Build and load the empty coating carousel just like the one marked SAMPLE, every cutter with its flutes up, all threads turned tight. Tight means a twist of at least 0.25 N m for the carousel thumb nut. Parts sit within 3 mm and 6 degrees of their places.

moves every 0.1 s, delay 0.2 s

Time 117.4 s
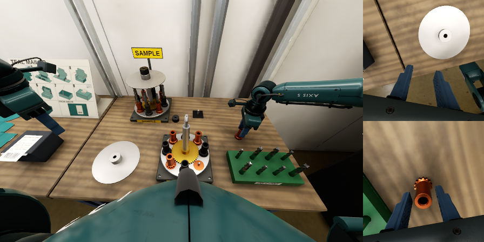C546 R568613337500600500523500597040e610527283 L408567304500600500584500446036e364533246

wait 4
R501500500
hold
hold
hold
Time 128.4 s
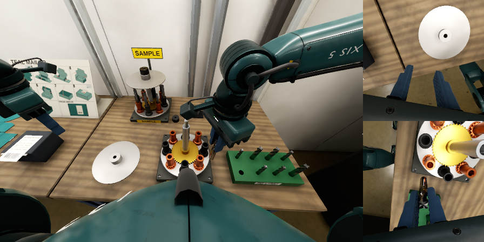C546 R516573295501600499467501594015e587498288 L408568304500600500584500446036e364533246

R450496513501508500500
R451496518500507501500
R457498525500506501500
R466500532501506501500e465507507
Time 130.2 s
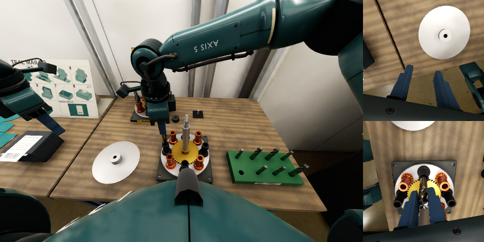C546 R483578312500600499485500599015e554503299 L408568304500600500584500446036e364533246

R500504500
R500504500
R500504500
R500505500
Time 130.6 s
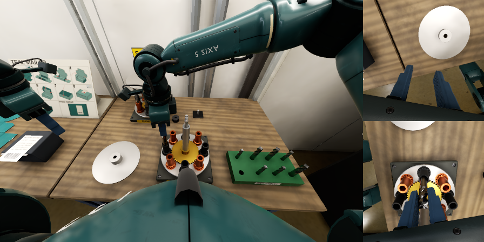C546 R482580312499600499485500599015e554504299 L408568304500600500584500446036e364533246

R500505499
R500504499
R500504500
R500504500
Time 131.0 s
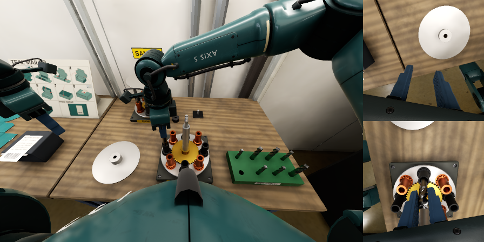C546 R483582312499600500485500599015e553505300 L408568304500600500584500446036e364533246

R500504500
R500504500
R500504500
R500504500
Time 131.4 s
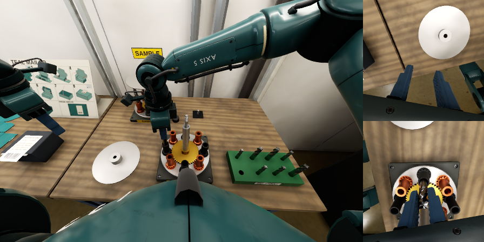C546 R483585312499600499485500599015e553506300 L408568304500600500584500446036e364533246

R500505500
R500504499
hold
hold
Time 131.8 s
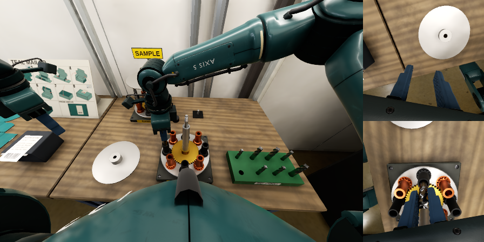C546 R483587312499600500485500599015e553507301 L408568304500600500584500446036e364533246

R500500500
hold
R500500500500500500510
hold
hold
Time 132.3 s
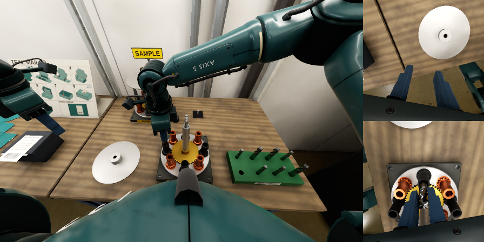C546 R483587312499600500485500599016e553507301 L408568304500600500584500446036e364533246

hold
R500493500
R500480500
R501466500
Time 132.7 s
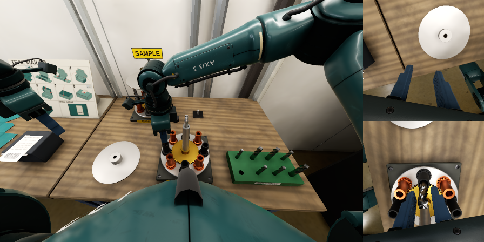C546 R483587312500600500485500599025e553506301 L408568304500600500584500446036e364533246

R503457500
R508453498e511478487
R515452496
R527458494
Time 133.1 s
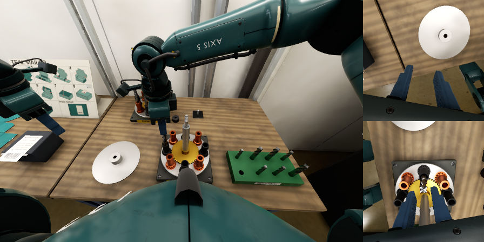C546 R484571311499600500485500599025e557499296 L408568304500600500584500446036e364533246

R540470492
R547486490
R550501489e547500485
R551511489500500499500e547504484
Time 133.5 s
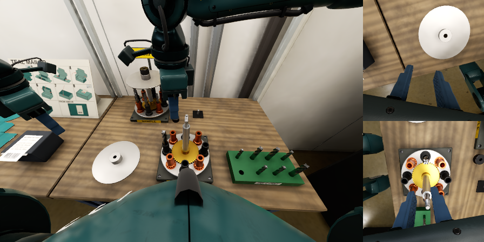C546 R497554308499600500485500599025e573493290 L408568304500600500584500446036e364533246

R551517490e547510483
R550519490
R550520489
R549519489
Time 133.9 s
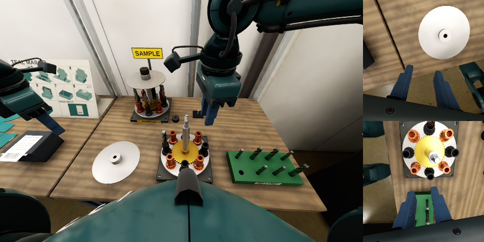C546 R520559304499600500485500599025e595497282 L408568304500600500584500446036e364533246

R549519489e542521471
R549519489e540523467
R549519489e538528464
R549520490e534531461
